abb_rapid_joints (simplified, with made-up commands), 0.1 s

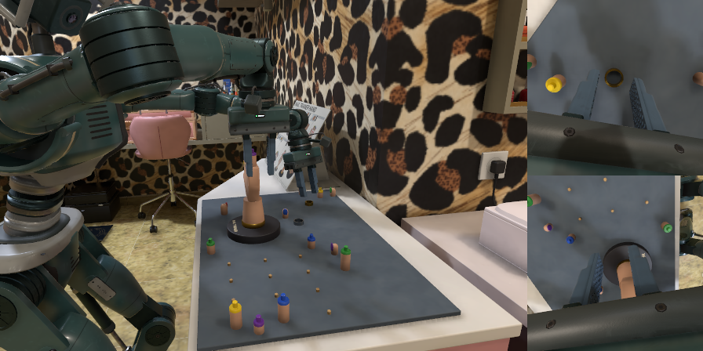R joints 108 42 -98 104 -76 91 -29, 444 -168 205, 0 0 -100, -100 0 0, 31. L joints 85 19 -98 56 98 -66 -25, 623 105 52, 13 -22 -97, -87 -50 0, 37. Torso joints 377. Base. Camera 355 -815 386, 14 95 -29, 99 -16 -3
T_ROB_R: MoveAbsJ [108.1,41.9,-98.4,104.0,-76.1,90.5,-28.8], v10, fine, tool0;
T_ROB_R: g_MoveTo 30.7;
T_ROB_L: MoveAbsJ [85.5,19.4,-98.0,56.2,98.0,-65.9,-25.3], v10, fine, tool0;
T_ROB_L: g_MoveTo 36.5;
Set_torso [376.9];
Set_base [0.0,0.0,0.0];

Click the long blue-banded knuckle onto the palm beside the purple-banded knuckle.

T_ROB_R: MoveAbsJ [105.5,50.0,-100.8,106.2,-80.2,88.5,-34.9], v400, fine, tool0;
